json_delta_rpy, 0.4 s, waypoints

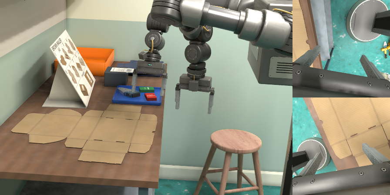R 529 -55 115, 7 37 -93, 98 -18 0, 110. L 342 91 111, 0 0 -100, -98 19 0, 110. Base. Camera 364 1623 653, 10 -94 -32, -99 -11 4

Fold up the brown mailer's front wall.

{"right": {"position": {"x": 0.4, "y": 1.6, "z": 0.3}, "rotation": {"roll": -0.1, "pitch": -0.4, "yaw": 0.4}}, "left": {"position": {"x": 0.7, "y": -0.3, "z": -0.1}, "rotation": {"roll": -0.1, "pitch": 0.0, "yaw": 0.0}}, "base": {"forward": 103.6, "left": 7.0, "turn_left": 7.9}}
